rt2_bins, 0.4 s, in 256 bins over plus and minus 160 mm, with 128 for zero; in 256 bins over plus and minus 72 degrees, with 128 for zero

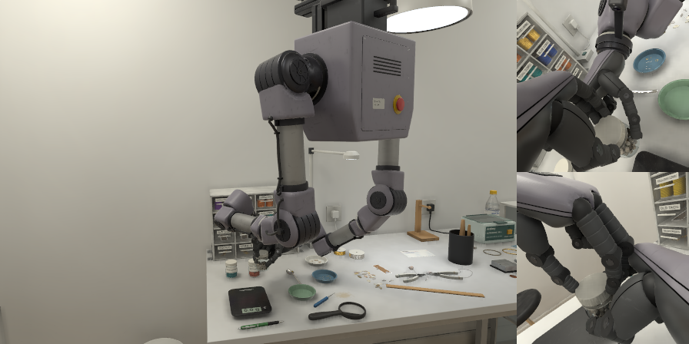R 350 46 865, -11 83 -55, 98 18 6, 38, tips 14 19 124, 23 71 125, 5 74 126, -12 43 56, -28 40 51. L 350 45 902, 0 -1 -100, -29 96 -1, 37, tips 15 -20 124, 23 -72 125, 5 -72 125, -11 -40 60, -27 -38 54. Base. Camera -511 743 1332, 77 -62 -13, -63 -78 -3

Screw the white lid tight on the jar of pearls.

0 128 128 128 127 127 132 193 128 128 128 128 128 128 128 128 128 128 128 128 128 128 128 128 127 124 129 128 123 195 128 128 128 128 128 128 128 128 128 128 127 127 128 127 127 128 128 128
